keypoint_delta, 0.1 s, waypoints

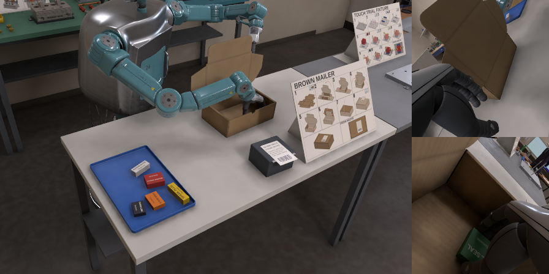R 244 888 1342, 0 100 0, 80 -1 60, 50, tips 14 16 124, 21 81 126, 4 81 125. L 243 756 1623, -2 99 -17, 9 17 98, 36, tips 15 -21 125, 21 -72 126, 4 -72 125. Base. Camera 905, 4 60 80, 100 -6 0

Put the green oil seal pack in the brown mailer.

R499502499485500489516500512t501488500i500508500m500509500 L501499499500502506497500497t500500500i500500500m500501500 B500499500
